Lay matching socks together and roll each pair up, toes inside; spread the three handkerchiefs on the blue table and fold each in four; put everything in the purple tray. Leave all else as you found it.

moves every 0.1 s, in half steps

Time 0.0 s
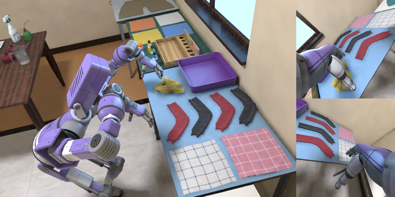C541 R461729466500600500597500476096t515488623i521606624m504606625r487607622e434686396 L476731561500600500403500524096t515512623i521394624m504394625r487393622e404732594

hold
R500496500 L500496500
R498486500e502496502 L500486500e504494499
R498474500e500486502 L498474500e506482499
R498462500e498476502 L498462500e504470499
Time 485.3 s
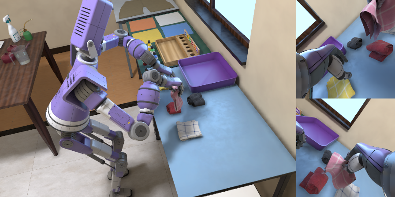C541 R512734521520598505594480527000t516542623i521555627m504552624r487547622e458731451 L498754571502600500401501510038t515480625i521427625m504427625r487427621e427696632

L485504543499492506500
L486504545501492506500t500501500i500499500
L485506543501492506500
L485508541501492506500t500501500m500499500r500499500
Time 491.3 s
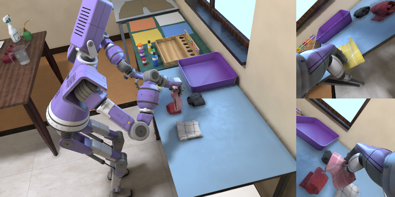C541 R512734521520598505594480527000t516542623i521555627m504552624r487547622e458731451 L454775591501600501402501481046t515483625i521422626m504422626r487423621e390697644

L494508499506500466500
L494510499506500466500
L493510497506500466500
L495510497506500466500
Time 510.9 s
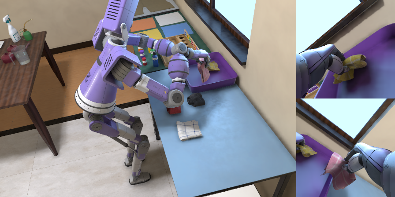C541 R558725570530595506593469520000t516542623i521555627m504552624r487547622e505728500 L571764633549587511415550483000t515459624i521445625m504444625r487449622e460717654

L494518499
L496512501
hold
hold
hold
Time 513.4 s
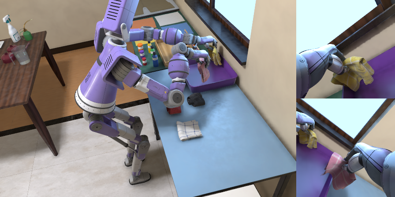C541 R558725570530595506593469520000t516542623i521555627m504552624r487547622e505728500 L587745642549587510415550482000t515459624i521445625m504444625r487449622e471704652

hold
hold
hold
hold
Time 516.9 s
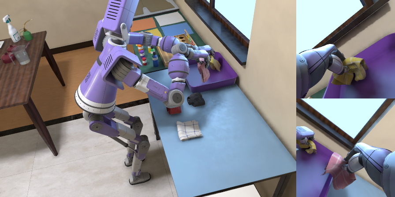C541 R558725570530595506593469520000t516542623i521555627m504552624r487547622e505728500 L581756631549587510415550483000t515459624i521445625m504444625r487449622e468713650

L485510495
L487510496
L491508497
hold
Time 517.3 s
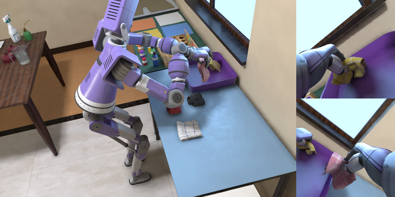C541 R558725570530595506593469520000t516542623i521555627m504552624r487547622e505728500 L578758630549587511415550483000t515459624i521445625m504444625r487449622e466714650

hold
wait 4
L502492500
L502482502498500502500
L503466506499500504500
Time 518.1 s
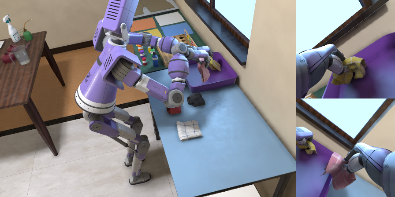C541 R558725570530595506593469520000t516542623i521555627m504552624r487547622e505728500 L579756630549587510415550483000t515459624i521445625m504444625r487449622e466713651

L503454508499500504500
L503448506499500506500
L501450504497500507500e509460515
L498450502497500507500e509460515
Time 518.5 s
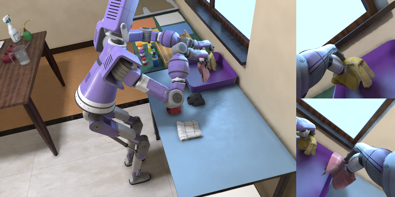C541 R558725570530595506593469520000t516542623i521555627m504552624r487547622e505728500 L579745631545589509413546482000t515459624i521445625m504444625r487449622e468707654

L494454499497500509500e504464513
L486452499498500511500e501466516
L475452496498500511500e493466519
L465454496498500511500
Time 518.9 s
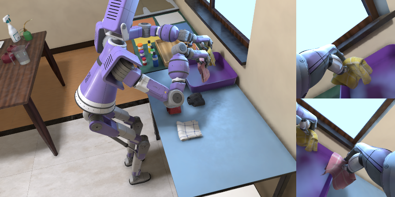C541 R558725570530595506593469520000t516542623i521555627m504552624r487547622e505728500 L575736631538592507410539481000t515459624i521445625m504444625r487449622e468700657

L459456497500500510500
L455464496498500511500
L452470494498500511500
L454476494498500511500
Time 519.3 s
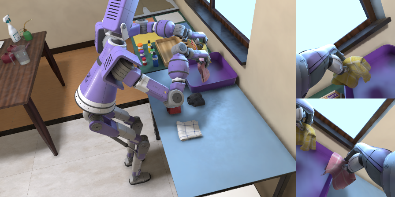C541 R558725570530595506593469520000t516542623i521555627m504552624r487547622e505728500 L565729629532594506408533481000t515459624i521445625m504444625r487449622e463695662

L456484494498500513500
L456490494498500513500
L454492494498500513500e483480517
L450492493496500513500
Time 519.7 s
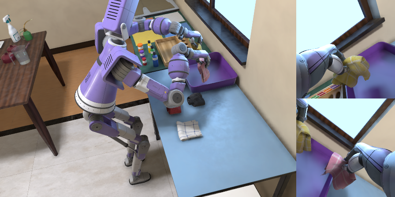C541 R558725570530595506593469520000t516542623i521555627m504552624r487547622e505728500 L556727628524597505405525480000t515459624i521445625m504444625r487449622e460692665

L448494493496500513500
L450494493498500513500
L448496493498500513500
L448496491498500513500
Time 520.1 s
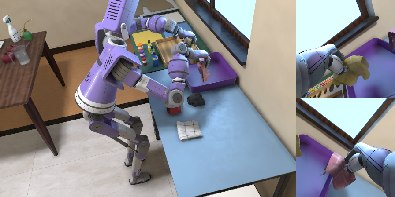C541 R558725570530595506593469520000t516542623i521555627m504552624r487547622e505728500 L544725626516599503403516480000t515459624i521445625m504444625r487449622e456690668

L448498491496500513500
L448498491497500515500
L448498491499502514500
L450500493498502513500e480486512
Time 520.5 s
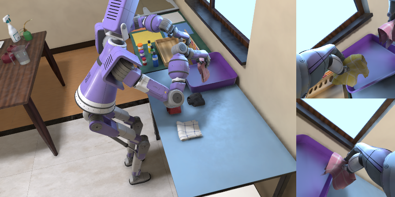C541 R558725570530595506593469520000t516542623i521555627m504552624r487547622e505728500 L533725624507600501402507480000t515459624i521445625m504444625r487449622e452688670

L450502491498500513500
L448510491496500513500
L449518489496500513500
L454526490498500513500
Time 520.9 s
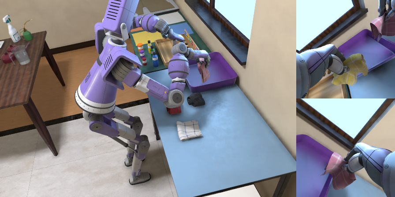C541 R558725570530595506593469520000t516542623i521555627m504552624r487547622e505728500 L524727622500600499402499480000t515459624i521445625m504444625r487449622e447687672

L460528491498500513500
L470534493498500513500
L479540498498500513500
L487546498498500511500
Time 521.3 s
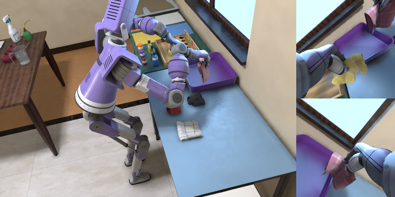C541 R558725570530595506593469520000t516542623i521555627m504552624r487547622e505728500 L516735621490599498403490480000t515459624i521445625m504444625r487449622e446689673

L492548499497500509500
L496540499499500506500
L498528498
hold
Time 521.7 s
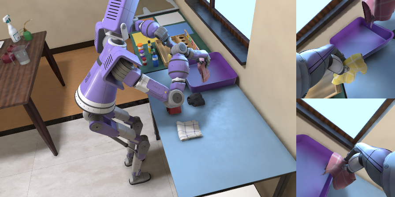C541 R558725570530595506593469520000t516542623i521555627m504552624r487547622e505728500 L515742621486599497403486480000t515459624i521445625m504444625r487449622e446692672

L500504500
hold
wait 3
L504502501498500502500
L508506501
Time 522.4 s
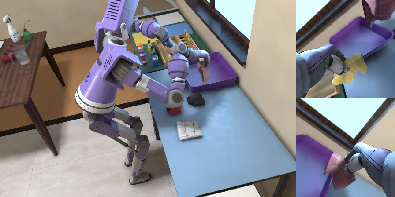C541 R558725570530595506593469520000t516542623i521555627m504552624r487547622e505728500 L516743621485599497403485480000t515459624i521445625m504444625r487449622e446693672

L514510501499500504500e511496496
L519514503499500504500
L525516506499500504500
L525518506499500506500
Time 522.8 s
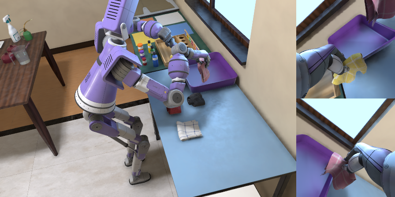C541 R558725570530595506593469520000t516542623i521555627m504552624r487547622e505728500 L520746621482598496404482480000t515459624i521445625m504444625r487449622e448693671

L525516506499500506500
L525514506499500506500
L525514504499500506500i500507498
L527514505499500506500
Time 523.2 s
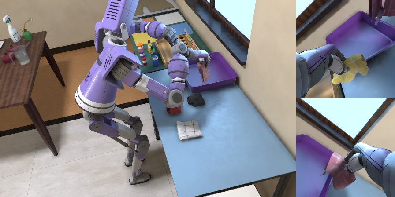C541 R558725570530595506593469520000t516542623i521555627m504552624r487547622e505728500 L525749622477597495405477480000t515459624i521445625m504444625r487449622e453694669

L527514505499500506500
L527512505499500506500r500501500
L529510505499500506500
L529510505499500504500
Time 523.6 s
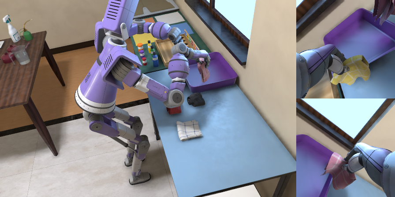C541 R558725570530595506593469520000t516542623i521555627m504552624r487547622e505728500 L531751624473596494406472481000t515459624i521445626m504444625r487450622e458695666

L530512507499498506500
L528512507499500506500
L529510505499500504500
L529510505500500502500
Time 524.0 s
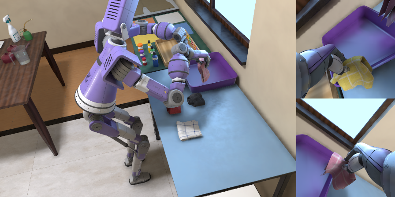C541 R558725570530595506593469520000t516542623i521555627m504552624r487547622e505728500 L537754625469595493407468481000t515459624i521445626m504444625r487450622e463696662

L527510505500500502500
L527510505500500502500
L527510505498500502500e522496484
L525510506
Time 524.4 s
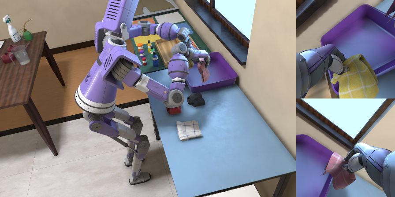C541 R558725570530595506593469520000t516542623i521555627m504552624r487547622e505728500 L542756626467594493408466481000t515459624i521445626m504444625r487450622e467697658

L519506505500500502500
L513504502
L506502501
hold
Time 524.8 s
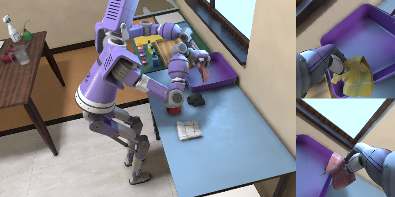C541 R558725570530595506593469520000t516542623i521555627m504552624r487547622e505728500 L544756626466594493408466481000t515459624i521445626m504444625r487450622e469696656

hold
hold
hold
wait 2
L502502502
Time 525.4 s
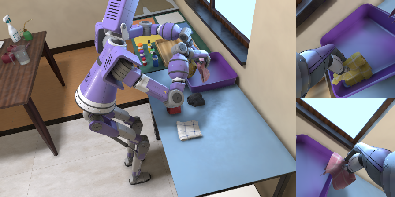C541 R558725570530595506593469520000t516542623i521555627m504552624r487547622e505728500 L544757627466594493408466481000t515459624i521445626m504444625r487450622e469696656

L506504501
L511508502
L513512504
L515514503500500498500
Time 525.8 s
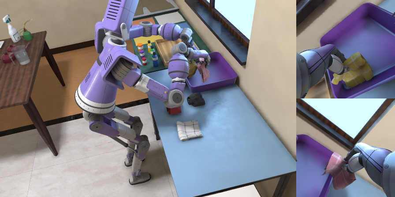C541 R558725570530595506593469520000t516542623i521555627m504552624r487547622e505728500 L546758627466594493408466481000t515459624i521445626m504444625r487450622e470697655

L517516505
L517516505502500498500
L517516503
L517516503502500498500
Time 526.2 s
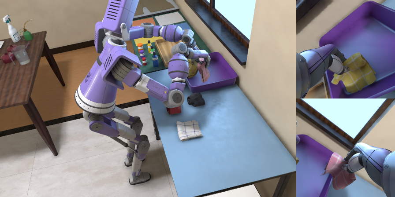C541 R558725570530595506593469520000t516542623i521555627m504552624r487547622e505728500 L550761628467594493408467481000t515459624i521445626m504444625r487450622e472699653

L517516505
L515516505499498496500
L515518503501500496500
L515518503501500496500
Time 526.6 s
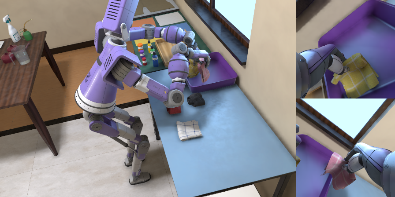C541 R558725570530595506593469520000t516542623i521555627m504552624r487547622e505728500 L553765629469595493407469480000t515459624i521445626m504444625r487450622e474700650

L515518503501500496500
L515518503
L515518503499500496500
L515516503
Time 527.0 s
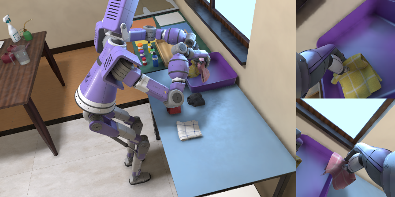C541 R558725570530595506593469520000t516542623i521555627m504552624r487547622e505728500 L556769630471596494406471480000t515459624i521445626m504444625r487450622e475702648

L513516504502500498500
L511512502502500498500
L506510501
hold
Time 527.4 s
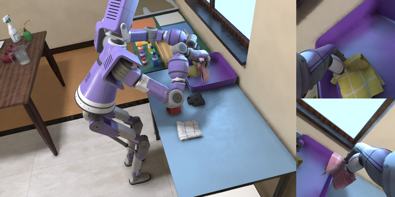C541 R558725570530595506593469520000t516542623i521555627m504552624r487547622e505728500 L558771630473596494406472480000t515459624i521445626m504444625r487450622e477703646

hold
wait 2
L502500500
L504502501
L506504501
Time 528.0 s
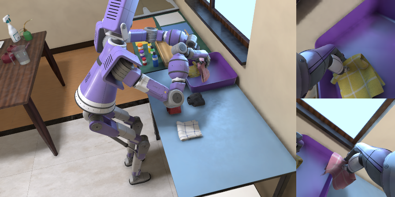C541 R558725570530595506593469520000t516542623i521555627m504552624r487547622e505728500 L559772630473596494406472480000t515459624i521445626m504444625r487450622e477703645

L506504501
L506504501501500496500t501493498i499505498r500498500
L506502499503500491500t500500499i500500499m500499500r500494500
L504500501502500489500t500505501i500496500m500497501r500493500
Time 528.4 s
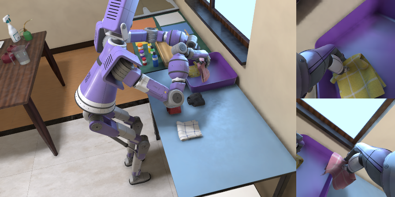C541 R558725570530595506593469520000t516542623i521555627m504552624r487547622e505728500 L560772631476597495405475480000t515460624i521445625m504444625r487448621e477704645

L504500501502500487500i500497500m500498501r500493500
L504500501502500487500t500509501i500494500m500495500r500493500
L504502499502500489500t500504500i500498500m500498500r500496500
L504502501502500489500t500506500i500495500m500495500r500494500
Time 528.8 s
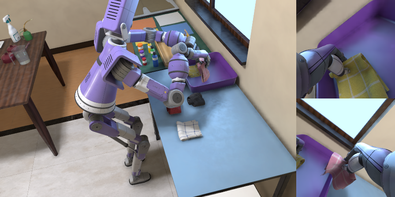C541 R558725570530595506593469520000t516542623i521555627m504552624r487547622e505728500 L561772631484599497404483480012t515467625i521440625m504439625r487440621e475705647

L504502501502500489500t500501500i500498500m500499500r500498500
L506500501502500489500t500505500i500495500m500495500r500494500e494498509
L506500501502500489500t500502500i500498500m500498500r500498500
L507498503502500489500t500506500i500494500m500494500r500494500
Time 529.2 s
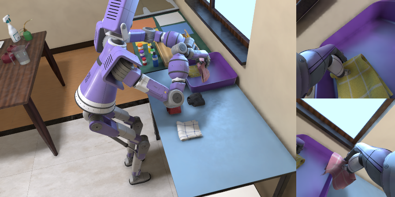C541 R558725570530595506593469520000t516542623i521555627m504552624r487547622e505728500 L563773631491600498403491479020t515471625i521436625m504436625r487435621e473705649

L504500501502500489500t500502500i500498500m500498500r500499500
L504500501502500487500t500506500i500494500m500494500r500494500
L504500499502500489500t500502500i500499500m500499500r500499500
L504492501501500492500t500505500i500496500m500496500r500495500
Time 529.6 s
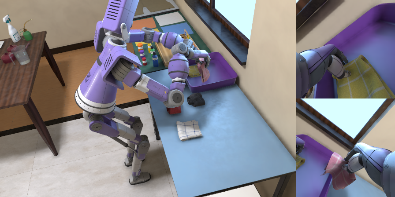C541 R558725570530595506593469520000t516542623i521555627m504552624r487547622e505728500 L564773631499600500402499479030t515475625i521431625m504431625r487430622e471706650

L506482501501500494500t500502500i500499500m500499500r500499500
L507476503501500496500t500504500i500496500m500496500r500496500
L504476501501500496500t500501500i500498500m500498500r500499500
L502470500501500496500t500502500i500497500m500497500r500498500
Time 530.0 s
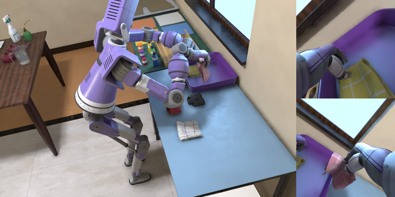C541 R558725570530595506593469520000t516542623i521555627m504552624r487547622e505728500 L565768632503600501402503479036t514479625i521428625m504428625r487427622e470705652

L500466500t501502500r500498500
L498462500500500498500
L496466501500500498500
L498478498
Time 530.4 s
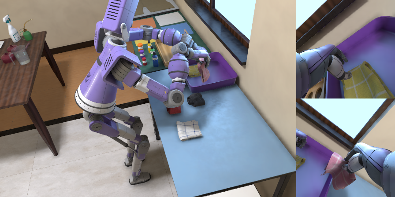C541 R558725570530595506593469520000t516542623i521555627m504552624r487547622e505728500 L565762632505600501402505479039t515480625i521426625m504426626r487425622e469703654

hold
hold
hold
R494500501 L500496502500502500500
R489500504500500502500 L498492502
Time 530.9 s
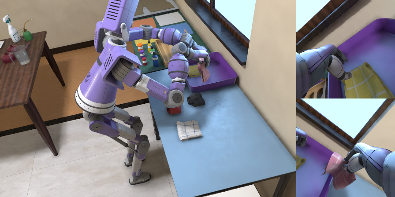C541 R558725570530595506593469520000t516542623i521555627m504552624r487547622e505728500 L565760632505600501402505480039t515480625i521426625m504426626r487425622e469702654

R481500507499500506500 L497484505500506500500
R473498511497500509500 L497480505500508500500e496482511
R468498512497500509500 L495476507500510500500
R466498512497500509500 L493476507500510500500
